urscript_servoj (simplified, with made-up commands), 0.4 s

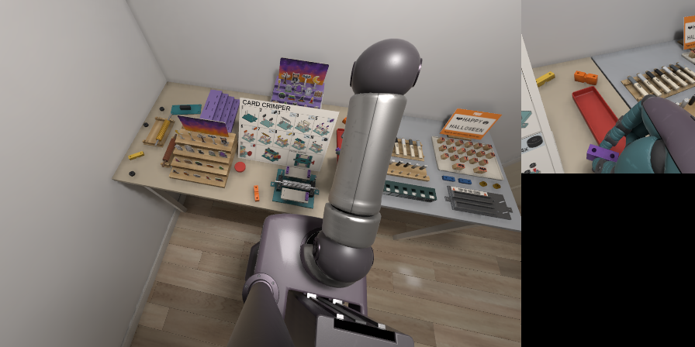R joints -4 51 -24 125 -19 -43 72, 513 -91 152, 36 36 -86, 71 -71 -1, 1, tips 16 35 124, 16 57 126, 7 45 63, -10 43 56, -22 42 51. Torso joints 867. Base. Camera 2 165 881, 42 8 -90, 19 -98 0
servoj([-0.0675, 0.8835, -0.4108, 2.1833, -0.3347, -0.7468, 1.2516])
rq_move(252)
set_thumb([0.016, 0.035, 0.124])
set_index([0.016, 0.057, 0.126])
set_middle([0.007, 0.045, 0.063])
set_ring([-0.010, 0.043, 0.056])
set_little([-0.022, 0.042, 0.051])
set_torso([0.867])
set_base([0.000, 0.000, 0.0000])

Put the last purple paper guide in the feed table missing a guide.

servoj([-0.4960, 0.9229, -0.3278, 2.4639, 0.4969, -0.8096, 1.2373])
rq_move(255)
set_thumb([0.018, 0.046, 0.121])
set_index([0.017, 0.045, 0.122])
set_ring([-0.010, 0.043, 0.057])
